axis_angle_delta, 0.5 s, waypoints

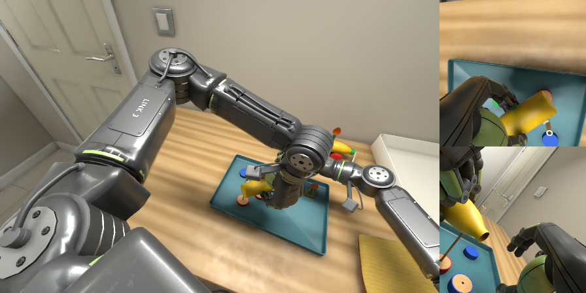R 523 116 887, 1 65 -76, -1 76 65, 50, tips 15 14 124, 24 79 125, 6 79 125, -10 40 66, -21 39 60. L 396 131 912, 42 60 -68, 36 58 73, 36, tips 14 -20 124, 23 -70 125, 6 -72 125, -10 -43 56, -22 -42 51. Base. Camera 89 51 1349, 57 44 -70, 61 -79 0

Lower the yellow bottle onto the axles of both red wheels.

right gripper: 5.0; thumb: 0.0 0.0 0.0; index: 0.0 0.0 0.0; middle: 0.0 0.0 0.0; ring: 0.0 0.0 0.0; little: 0.0 0.0 0.0
left position: -0.1 0.1 -1.0; rotation: -0.15 -0.99 -0.03 1.3; gripper: 2.1; thumb: 0.3 -2.2 -0.5; index: -0.1 1.0 -0.2; middle: 0.0 0.8 -0.3; ring: 0.0 0.0 0.0; little: 0.1 0.0 0.0
base: 0.0 0.0 0.0
